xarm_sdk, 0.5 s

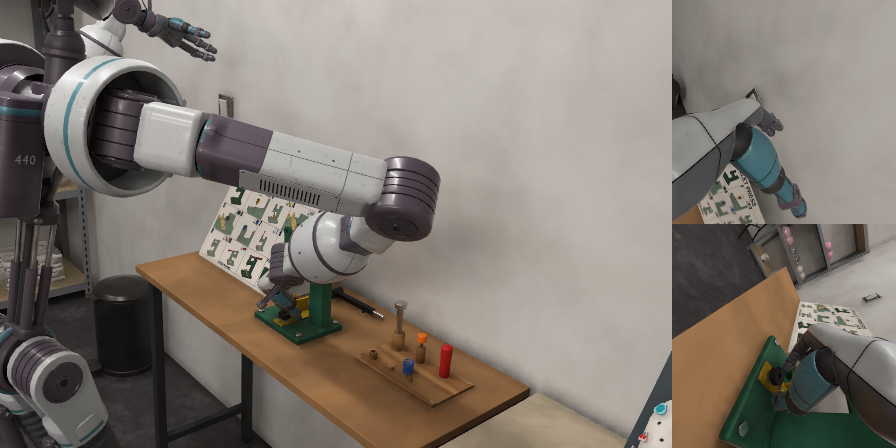R 511 -184 47, 52 -10 -85, 28 96 6, 23, tips 21 28 153, 22 90 155, 9 54 92. L 756 337 646, 48 -84 -27, -71 -55 44, 119, tips 21 14 152, 30 -130 154, 6 -130 154. Base. Camera -735 -1159 837, 78 53 -33, 57 -82 5
right.set_servo_cartesian([510.7, -184.3, 47.5, 175.8, 31.9, 161.7])
right.set_gripper_position(167)
right.move_thumb(21.3, 28.2, 153.1)
right.move_index(22.1, 89.6, 154.6)
right.move_middle(8.7, 54.2, 92.4)
left.set_servo_cartesian([756.4, 336.5, 645.9, 121.6, -58.9, 1.8])
left.set_gripper_position(850)
left.move_thumb(21.4, 13.5, 151.9)
left.move_index(29.9, -129.6, 153.6)
left.move_middle(5.8, -130.1, 154.5)
base.move(0.0, 0.0, 0.0)

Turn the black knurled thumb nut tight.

right.set_servo_cartesian([481.7, -196.5, 46.7, 176.0, 32.0, 161.5])
right.set_gripper_position(152)
right.move_thumb(22.0, 29.0, 152.9)
right.move_index(22.2, 87.8, 154.4)
right.move_middle(8.7, 53.8, 92.1)
left.set_servo_cartesian([756.1, 336.6, 644.8, 121.6, -58.9, 1.8])
left.move_thumb(21.3, 13.5, 151.9)
left.move_middle(5.8, -130.0, 154.5)
base.move(-0.2, -0.1, 0.0)
